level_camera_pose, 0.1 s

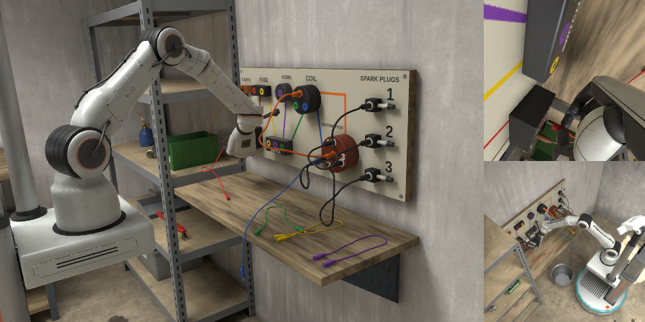R -38 363 1706, -29 -1 96, 2 100 1, 0, tips 25 52 155, 26 78 157, 9 64 89, -15 61 79, -31 59 72. Base. Camera 1315, -2 26 97, 100 7 0
R491591676471499596502600501000t500500500i500500500m500500500r500500500l500500500 B500500500

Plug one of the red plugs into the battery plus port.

Rt503526485i505477485l501500501
